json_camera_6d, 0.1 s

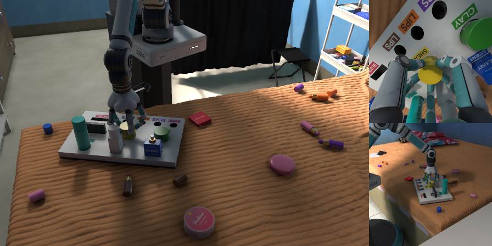R -201 11 1132, 0 80 60, -20 58 -79, 45, tips 0 -31 146, 30 -10 145, 18 24 145, -17 25 145, -28 -10 146. Base. Camera 1398, 1 -81 -59
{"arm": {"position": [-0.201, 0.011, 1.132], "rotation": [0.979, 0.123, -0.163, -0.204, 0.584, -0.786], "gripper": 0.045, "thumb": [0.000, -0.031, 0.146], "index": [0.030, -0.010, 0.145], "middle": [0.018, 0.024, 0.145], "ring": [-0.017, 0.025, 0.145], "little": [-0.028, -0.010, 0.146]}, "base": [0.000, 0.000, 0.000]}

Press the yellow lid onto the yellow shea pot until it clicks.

{"arm": {"position": [-0.201, 0.017, 1.136], "rotation": [0.979, 0.123, -0.163, -0.204, 0.584, -0.786], "gripper": 0.030, "thumb": [0.000, -0.008, 0.134], "index": [-0.001, 0.000, 0.127], "middle": [-0.001, -0.002, 0.127], "ring": [0.001, -0.002, 0.127], "little": [0.003, 0.001, 0.127]}, "base": [0.000, 0.000, 0.000]}
